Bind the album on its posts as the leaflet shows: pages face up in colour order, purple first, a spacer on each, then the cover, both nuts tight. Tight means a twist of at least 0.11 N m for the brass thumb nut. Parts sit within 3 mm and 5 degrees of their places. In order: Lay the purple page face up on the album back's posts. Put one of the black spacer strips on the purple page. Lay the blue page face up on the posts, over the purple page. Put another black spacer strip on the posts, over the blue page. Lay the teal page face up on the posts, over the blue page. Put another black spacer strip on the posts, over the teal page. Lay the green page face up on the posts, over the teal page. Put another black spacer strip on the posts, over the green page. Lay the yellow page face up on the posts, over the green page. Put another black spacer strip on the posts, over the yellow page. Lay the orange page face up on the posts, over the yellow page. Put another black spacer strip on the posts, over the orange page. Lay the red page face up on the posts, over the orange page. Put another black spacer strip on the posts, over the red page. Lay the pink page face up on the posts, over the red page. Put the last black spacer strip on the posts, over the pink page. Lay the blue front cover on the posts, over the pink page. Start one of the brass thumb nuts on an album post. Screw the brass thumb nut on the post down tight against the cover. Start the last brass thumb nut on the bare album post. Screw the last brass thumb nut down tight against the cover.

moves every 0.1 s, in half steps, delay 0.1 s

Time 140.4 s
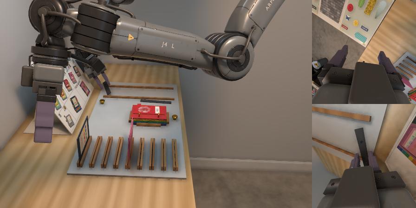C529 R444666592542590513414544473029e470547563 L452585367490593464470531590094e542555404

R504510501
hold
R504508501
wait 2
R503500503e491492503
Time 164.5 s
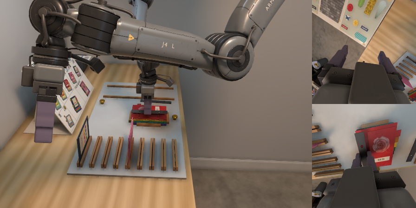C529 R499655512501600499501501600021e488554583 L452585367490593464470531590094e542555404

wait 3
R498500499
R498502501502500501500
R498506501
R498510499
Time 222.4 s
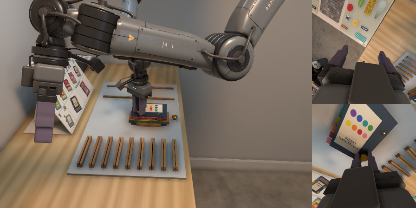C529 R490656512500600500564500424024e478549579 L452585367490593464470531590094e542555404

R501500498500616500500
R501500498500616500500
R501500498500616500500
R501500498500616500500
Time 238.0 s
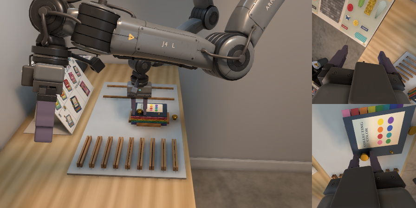C529 R490657512500600500597500525034e552569569 L452585367490593464470531590094e542555404

R499500502498386499500e458500535
R501500498499386498500
R498500499501386498500
R499500498500388500500
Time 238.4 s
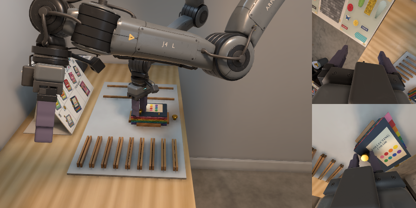C529 R491657512500600500552500585034e545568576 L452585367490593464470531590094e542555404

R500500500498388499500
R500500500501386498500e428492524
R501500498501386498500
R498500499500386500500
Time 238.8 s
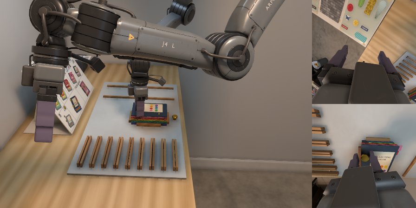C529 R491657512499600500468500595034e530567582 L452585367490593464470531590094e542555404

R500500500500386500500
R499500502501386498500
R500500500501386498500
R500500500501386498500
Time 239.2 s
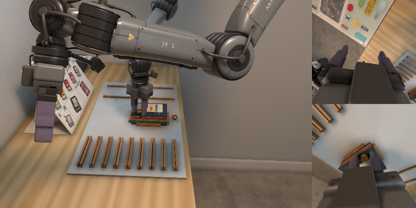C529 R490656512499600500403499525034e508562585 L452585367490593464470531590094e542555404

R500500500500386500500
R500500500500386500500
R500500500500386500500
R501500498501386498500
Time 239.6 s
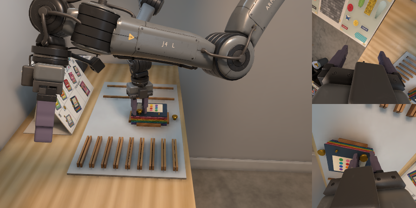C529 R490657512499600500419500442034e495557584 L452585367490593464470531590094e542555404

R500500500501386498500
R500498500498386499500
R500498500498386499500
R500500500500386500500
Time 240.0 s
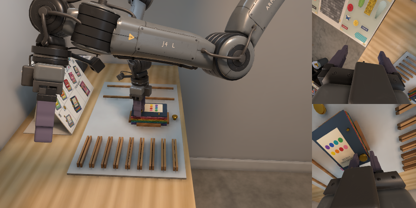C529 R490656512500600500492500400034e484552581 L452585367490593464470531590094e542555404

R501500498500384500500
R500500500500384500500
R500500500500386500500
R500500500500386500500
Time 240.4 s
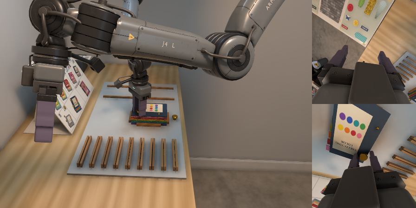C529 R490656512500600500572500431034e476547577 L452585367490593464470531590094e542555404

R500498500500386500500
R500498500500386500500
R500500500500384500500
R501500498500384500500
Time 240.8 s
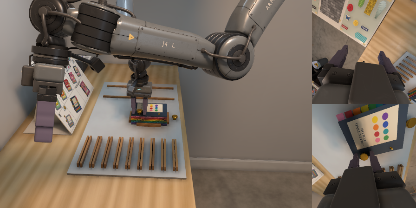C529 R490656512500600500599500511034e469542571 L452585367490593464470531590094e542555404

R500500500500386500500
R500500500500388500500
R500500500500424500500
R500500500501470498500
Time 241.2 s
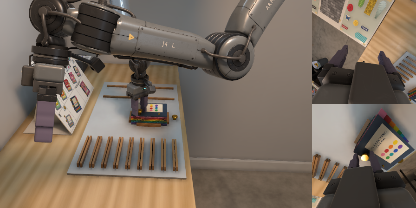C529 R490656512500600500565500576034e464538566 L452585367490593464470531590094e542555404

hold
hold
R500498500500502500485
hold
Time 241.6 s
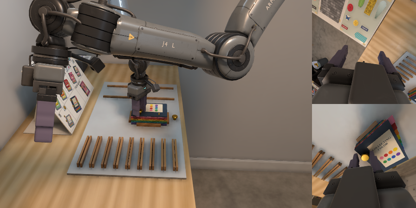C529 R490656512500600500554500584034e463537564 L452585367490593464470531590094e542555404

R500500500
hold
hold
R501500498500500500492
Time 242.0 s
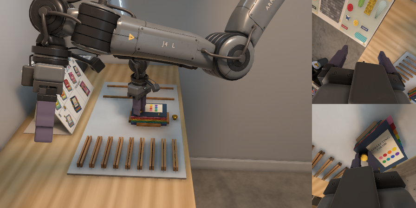C529 R490656512500600500554500584024e463537564 L452585367490593464470531590094e542555404

R501500498499502502500
R501500498500538500500
R501500498500586500504
R500500500500612500500
R500500500500616500500
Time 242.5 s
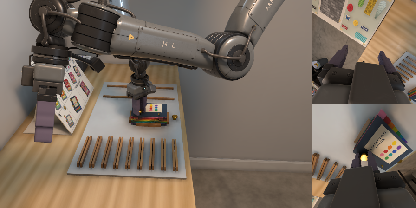C529 R491656512500600500578500563023e465540567 L452585367490593464470531590094e542555404

R500500500500616500500
R500500500500614500500
R501500498500614500500
R501500498500616500500
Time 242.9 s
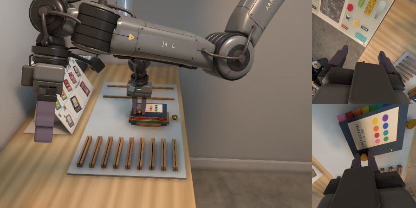C529 R490656512500600500595500470024e474546575 L452585367490593464470531590094e542555404

R501500498500616500500
R501500498500616500500
R501500498500616500500
R501500498500616500500
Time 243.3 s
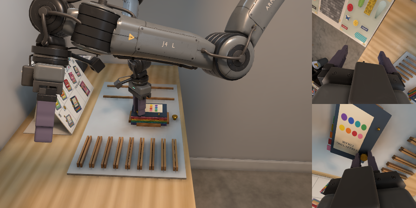C529 R490656512500600500547500412024e480550579 L452585367490593464470531590094e542555404

R501500498500616500500
R501500498500616500500
R501500498500616500500
R501500498500614500500
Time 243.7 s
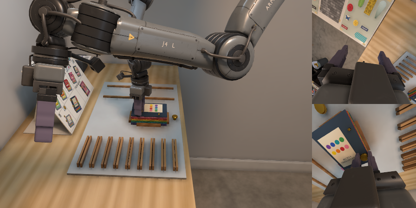C529 R490656512500600500461500408024e489555583 L452585367490593465470531590094e542555404

R501502498500614500500
R501502498500616500500
R499500498500616500500e555522504
R499502498500616500500
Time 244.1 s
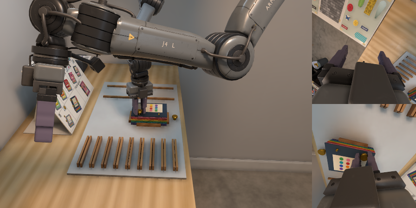C529 R490656512500600500404500471024e501560585 L452585367490593464470531590094e542555404

R499502498500614500500
R499502498500614500500
R499502498500616500500
R499502498498616499500
